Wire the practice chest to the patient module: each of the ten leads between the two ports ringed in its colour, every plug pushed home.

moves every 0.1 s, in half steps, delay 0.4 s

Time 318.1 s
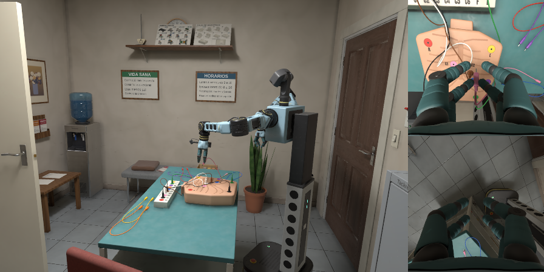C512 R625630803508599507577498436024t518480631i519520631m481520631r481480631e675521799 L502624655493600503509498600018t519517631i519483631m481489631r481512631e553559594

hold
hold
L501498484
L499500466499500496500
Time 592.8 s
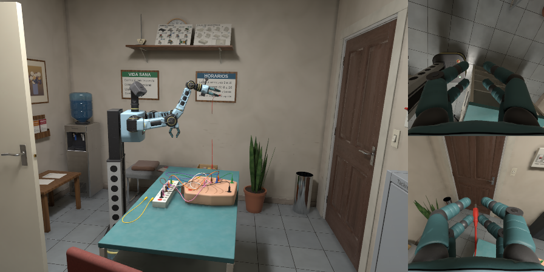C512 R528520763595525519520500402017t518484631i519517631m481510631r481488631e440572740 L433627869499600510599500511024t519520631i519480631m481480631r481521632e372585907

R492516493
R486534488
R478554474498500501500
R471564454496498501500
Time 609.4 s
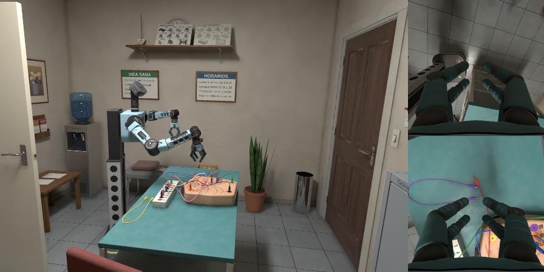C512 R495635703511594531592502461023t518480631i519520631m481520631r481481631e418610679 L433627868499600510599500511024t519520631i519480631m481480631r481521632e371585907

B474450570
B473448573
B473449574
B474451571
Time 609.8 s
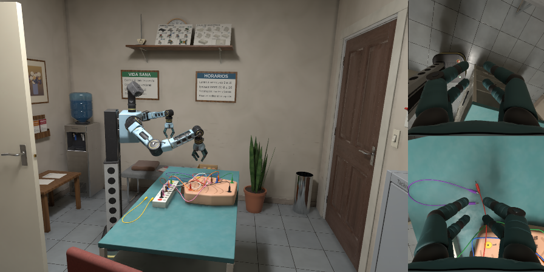C512 R498635709507594532596502472023t518480631i519520631m481520631r481481631e424610675 L416627866498600510597500523024t519520631i519480631m481480631r481521632e351585896

B476455564
B479462554
B484470543
B489480530
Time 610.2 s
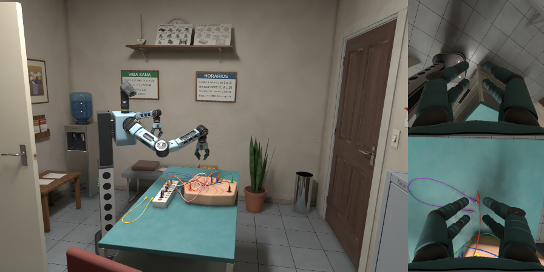C512 R501635717501594533600502491023t518480631i519520631m481520631r481481631e437610671 L392626856496600509592500540024t519520631i519480631m481480631r481521632e319585871

B494490515
hold
hold
hold
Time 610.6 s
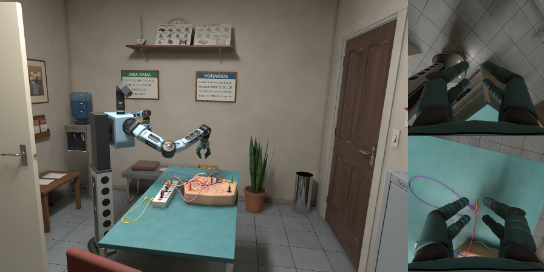C512 R503636726495594533599502510023t518480631i519520631m481520631r481481631e447610669 L369626841495599509582500557024t519520631i519480631m481480631r481521632e297586846

hold
hold
R498514494504502499500
R500532493510504500500
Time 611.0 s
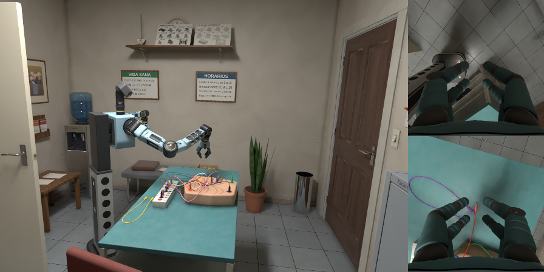C512 R503636729494594533599502513023t518480631i519520631m481520631r481481631e448610669 L366627840494600508580500559024t519520631i519480631m481480631r481521632e294585842

R499554488517508500500
R498570484524510499500
R498580481529512498500
R498582481530514500500
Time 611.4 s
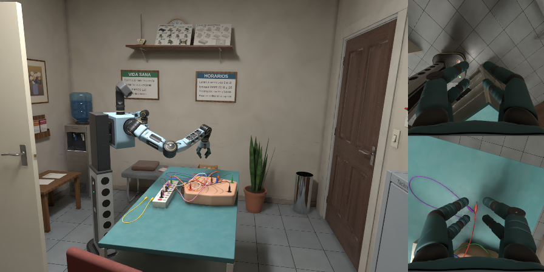C512 R503636728494594533599502512023t518480631i519520631m481520631r481481631e448611668 L366626840494600508580500559024t519520631i519480631m481480631r481521632e294585842

R498578484526512501500
R499568488520508500500
R498554494
R498540497504502499500
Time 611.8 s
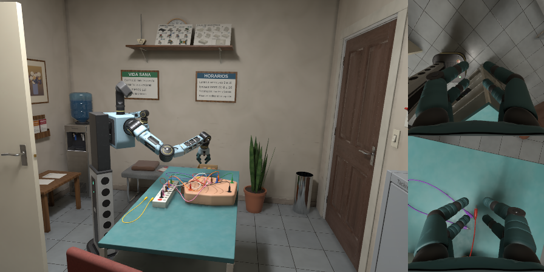C512 R503647727496589546600500507023t518480631i519519631m481520631r481481631e442617662 L366627840494600508580500559024t519520631i519480631m481480631r481521632e294585842

R497522500
hold
hold
hold
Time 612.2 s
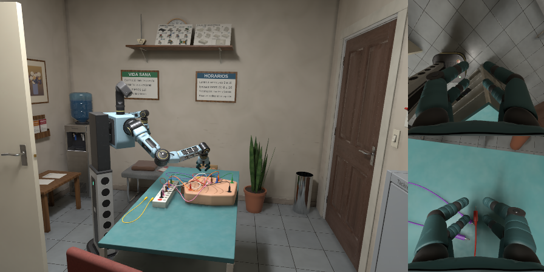C512 R504660725499582557600500502023t518480631i519519631m481520631r481481631e436623659 L366627840494600508580500559024t519520631i519480631m481480631r481521632e294585842

hold
hold
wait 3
R499514506
R498530511
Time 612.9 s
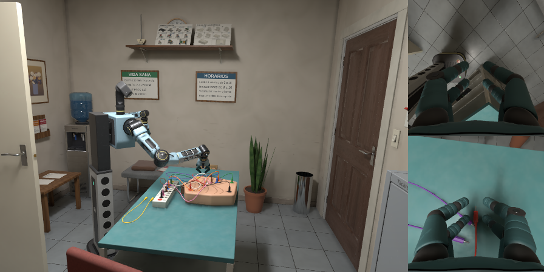C512 R504663725499582557600500501023t518480631i519519631m481520631r481481631e436624659 L366627840494600508580500559024t519520631i519480631m481480631r481521632e294585842

R498542514
R497542512
R497534510
R496524505
R498514501
hold
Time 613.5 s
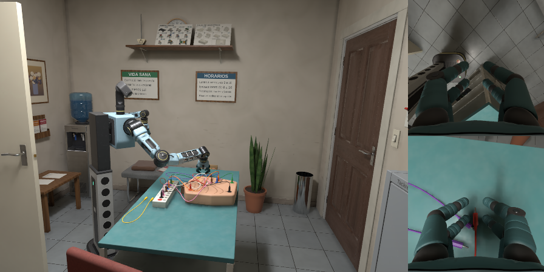C512 R504667726499582557600500501023t518480631i519519631m481520631r481481631e435625661 L366627840494600508580500559024t519520631i519480631m481480631r481521632e294585842

hold
hold
R499504498
Rt500505500i500495500m500496500r500504500
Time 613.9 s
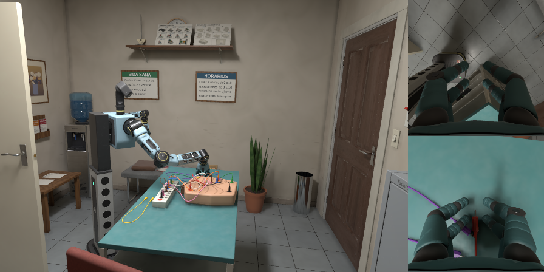C512 R504672728499582558600500501023t518480631i519519631m481520631r481481631e435626663 L366627840494600508580500559024t519520631i519480631m481480631r481521632e294585842

hold
Ri500495500
Rt500505500i500495500m500495500r500505500
Rt500505500i500495500m500495500
Ri500495500r500505500
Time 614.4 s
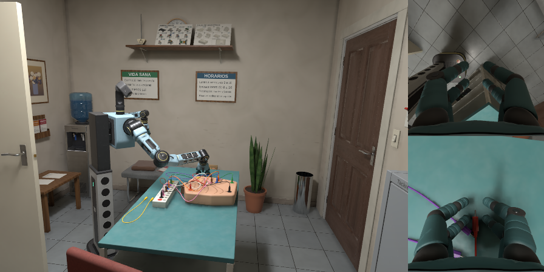C512 R504672728499582557600500501023t518480631i519519631m481520631r481481631e435626663 L366627840494600508580500559024t519520631i519480631m481480631r481521632e294586842

Rt500505500i500495500m500495500r500505500
Rt500505500i500495500m500495500r500505500
Rt500505500i500495500m500495500r500505500
Rt500504500i500495500m500495500r500505500
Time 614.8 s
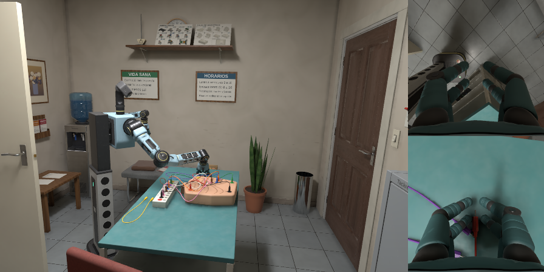C512 R504672728499582557600500501009t518487631i519513631m481516631r481484631e435626663 L366627840494600508580500559024t519520631i519480631m481480631r481521632e294586842

Rt500502499i500496498m500496498r500504498
Rt500506497i500489494m500488495r500512495
Rt500502498i500495497m500495497r500505497
Ri500496498r500504498
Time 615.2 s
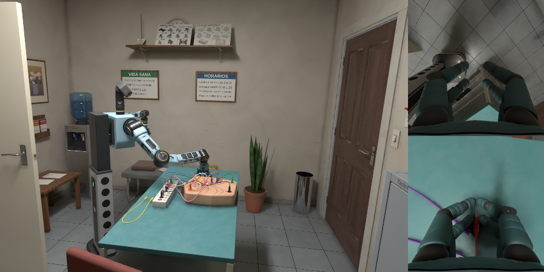C512 R504672728499582557600500501000t518493631i519508631m481513631r481488631e435626663 L366627840494600508580500559024t519520631i519480631m481480631r481521632e294586842

hold
hold
Rt500494501i500505500m500495500r500505500
Rt500491500i500504499m500491496r500509496
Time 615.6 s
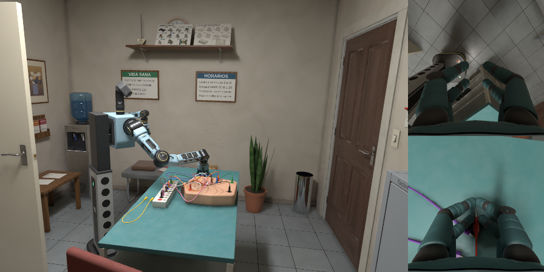C512 R504672728499582557600500501000t518493631i519506631m481512631r481489631e435626663 L366627840494600508580500559024t519520631i519480631m481480631r481521632e294586842

Rt500491501
Rt500494500i500505500m500490495
Ri500506501m500491496
Ri500507501r500507497
hold
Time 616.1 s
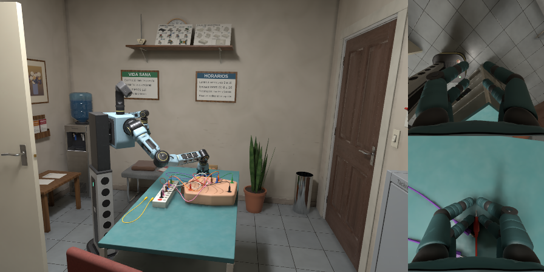C512 R504672728499582557600500501006t518487631i519509630m481512631r481489631e435626663 L366627840494600508580500559024t519520631i519480631m481480631r481521632e294586842

hold
hold
R500504507
R505502516
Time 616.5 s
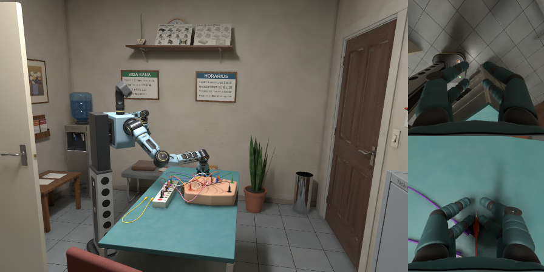C512 R504672728499582557600500501016t518483631i519515631m481511630r481489630e435626663 L366627840494600508580500559024t519520631i519480631m481480631r481521632e294586842

R508502531500502500500
R513502540500506500500
R515502551500516500500
R519502556500528500500
R517502557500534500500
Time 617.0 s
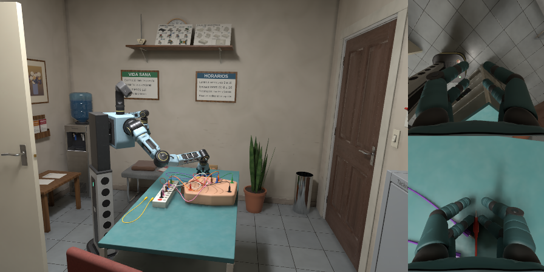C512 R504672729499582557600500501018t518483631i519517631m481511630r481489630e436626664 L366626840494600508580500559024t519520631i519480631m481480631r481521632e294585842

R517502552502534499500
R515502546502528499500
R513502538502522499500
R510502530
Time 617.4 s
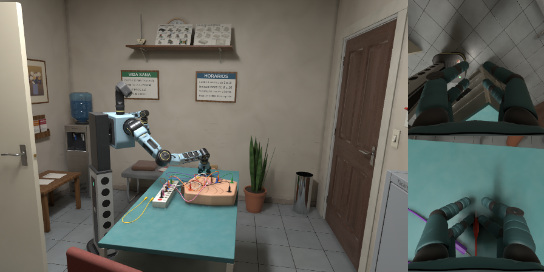C512 R507672737504582557600500493018t518483631i519517631m481511630r481489630e437626670 L366627840494600508580500559024t519520631i519480631m481480631r481521632e294586842

R506502521
R504502512502504499500
R501502504
hold
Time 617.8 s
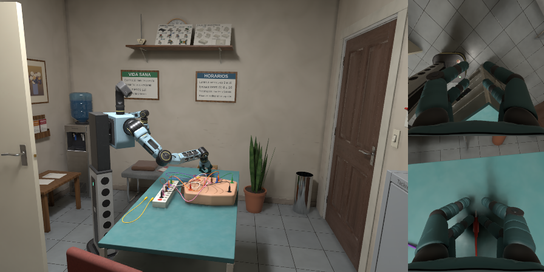C512 R510672745514582555597500475018t518483631i519517631m481511630r481489630e437627675 L366627840494600508580500559024t519520631i519480631m481480631r481521632e294586842

R500502500500500500500
hold
hold
R499502498m500494498r500506498
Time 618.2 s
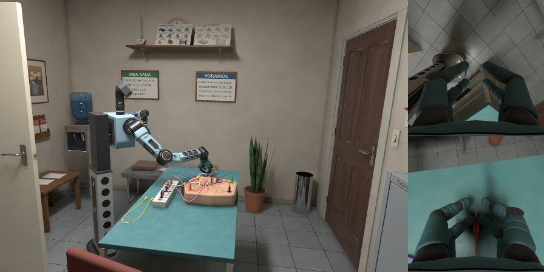C512 R511672748516582555596500472018t518483631i519517631m481511630r481489630e438627677 L366627840494600508580500559024t519520631i519480631m481480631r481521632e294585842

R498502497m500498499r500502499
Rt500499500i500501500m500501500r500499500
R496502495502500499500t500496500i500504500m500503500r500496500
R496502491515498496500t500497500i500503500m500503500
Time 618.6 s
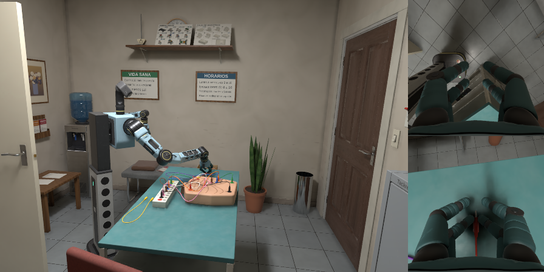C512 R511672748516582555596500472018t518483631i519517631m481511630r481489630e438627677 L366627840494600508580500559024t519520631i519480631m481480631r481521632e294585842

R492502483527498492500
R492502476536500491500
R492502473539500489500
R494502475539500489500m500502501r500498501
R494504475539500489500
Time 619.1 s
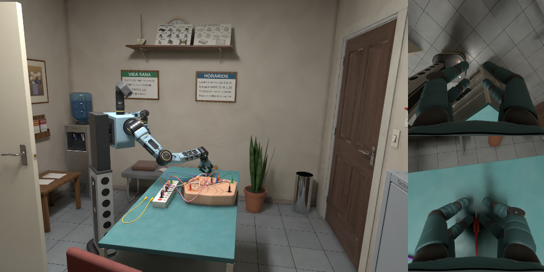C512 R511672748516580557596500473023t518480631i519519631m481513630r481487630e437628676 L366627840494600508580500559024t519520631i519480631m481480631r481521632e294585842

R494506475540500490500
R494508475537502490500
R494508482527502492500m500501500
hold
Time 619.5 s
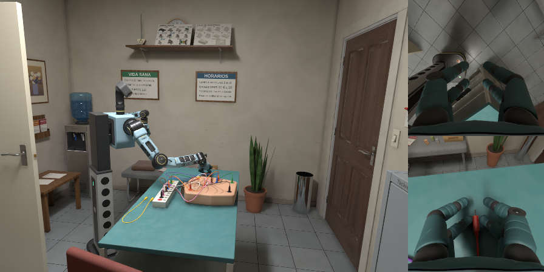C512 R510672745521564574596500473024t518480631i519520631m481514630r481486630e430633670 L366627840494600508580500559024t519520631i519480631m481480631r481521632e294585842

hold
hold
hold
Rr500499500
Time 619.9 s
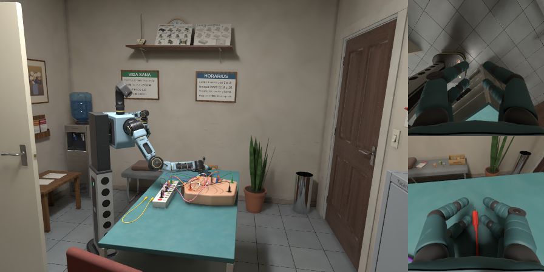C512 R509671741525545586596500473024t518480631i519520631m481515630r481485630e424637669 L366627840494600508580500559024t519520631i519480631m481480631r481521632e294585842

hold
hold
R500500497500500500500
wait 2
R499500498
hold
Rm500500499
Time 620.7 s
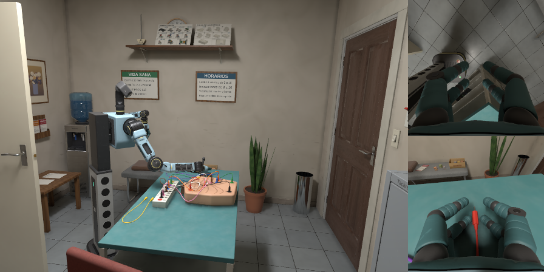C512 R509671741525543587596500472024t518480631i519520631m481515630r481485630e423637669 L366627840494600508580500559024t519520631i519480631m481480631r481521632e294586842

Rr500501500
hold
Rt500495500i500505500m500508501r500492500
Rm500509502r500489501
Ri500505500m500509502r500487501
Rt500498500m500507501r500488501
Rm500506501r500491501
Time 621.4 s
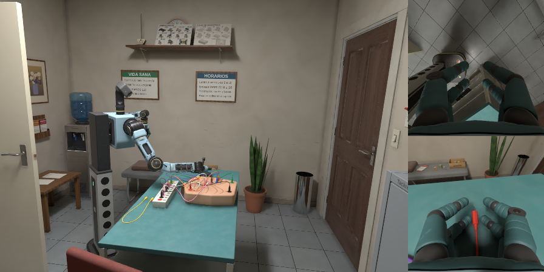C512 R509671741525543587596500472024t518480631i519520631m481515629r481485630e423637669 L366627840494600508580500559024t519520631i519480631m481480631r481521632e294585842

Rm500505501
Rm500504501
hold
Rm500503500r500499500
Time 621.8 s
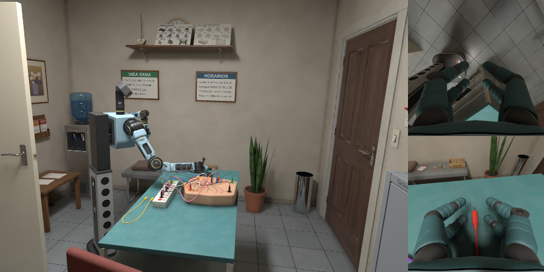C512 R509671741525543587596500472034t518475631i519525631m481523631r481473631e423637669 L366627840494600508580500559024t519520631i519480631m481480631r481521632e294585842

hold
Rt500505500i500495500m500496500r500503500
Rr500510500
Rt500505500i500495500
R499500498i500497500m500495500r500505500
Rm500498500
Rt500506498i500491497m500491497r500508497
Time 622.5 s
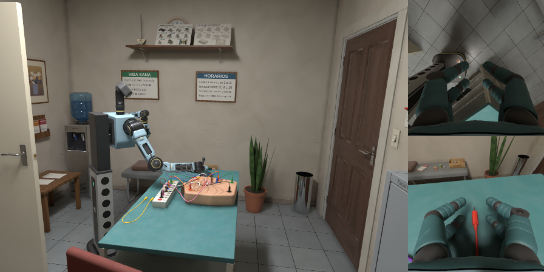C512 R509671741525543587596500472031t518477631i519524631m481526631r481471631e423637669 L366627840494600508580500559024t519520631i519480631m481480631r481521632e294586842

Rt501500500i500499500m500497500r500504500
Rt500499500
Rt500497501r500501501
hold
hold
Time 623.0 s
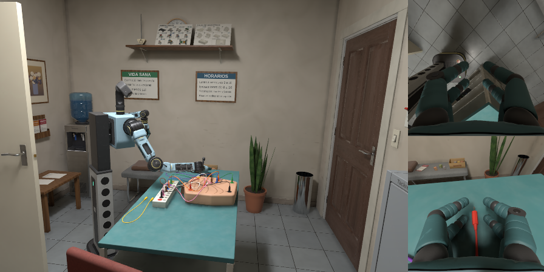C512 R509671741525543587596500472022t518481631i519519631m481521631r481478631e423637669 L366627840494600508580500559024t519520631i519480631m481480631r481521632e294586842

R500500500t500505500i500495500m500495500r500505500
hold
Rt500505500i500495500m500495500r500505500
Rt500505500i500495500m500495500r500505500
Rt500505500i500495500m500495500r500505500
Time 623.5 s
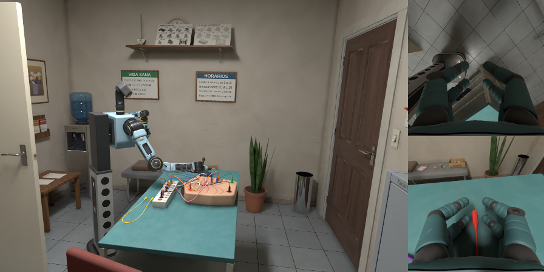C512 R509671741525543587596500472022t519480631i519519631m481519631r481481631e423637669 L366627840494600508580500559024t519520631i519480631m481480631r481521632e294585842

Rt500505500i500495500m500495500r500505500
Rt500505500i500495500m500494500r500503500
Rt500505500i500495500m500499499r500501499
Rt500505500i500495500m500500499
